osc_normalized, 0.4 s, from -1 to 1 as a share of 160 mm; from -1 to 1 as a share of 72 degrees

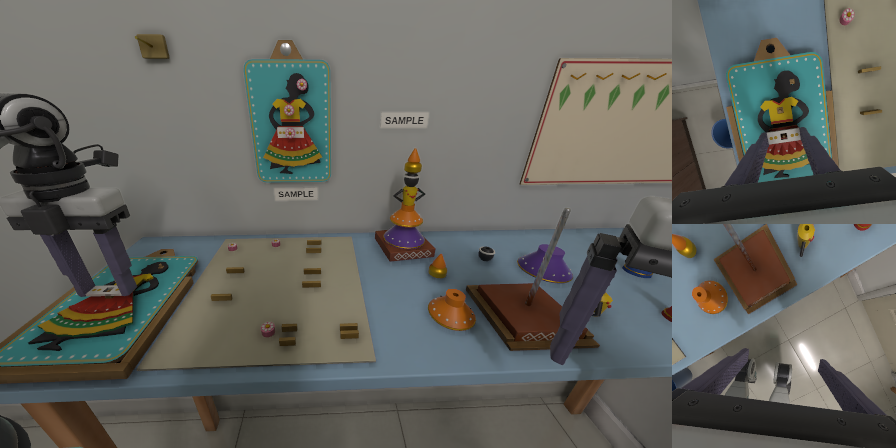R 440 -95 95, 0 0 -100, 0 -100 0, 128. L 203 571 47, 0 1 -100, 61 -79 -1, 58. Base. Head 36 26. Camera 144 54 334, 73 53 -44, 59 -81 0

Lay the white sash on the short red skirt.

[0.000, 0.000, 0.000, 0.000, 0.000, 0.000, -1.00, -0.002, -0.001, -0.049, 0.000, 0.000, 0.000, 0.17, 0.000, 0.000, 0.000, 0.000, 0.000]
